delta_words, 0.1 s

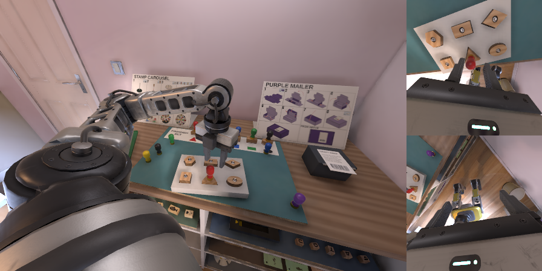R 303 47 -42, 0 100 0, 64 0 -76, 110. L 36 309 308, 0 100 0, 82 0 -57, 43. Base. Head 50 35. Camera 441, 0 57 82, 100 0 0

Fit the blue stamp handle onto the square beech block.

R right 0 L right 49 up 3 away 32 ccw 20 B500500500
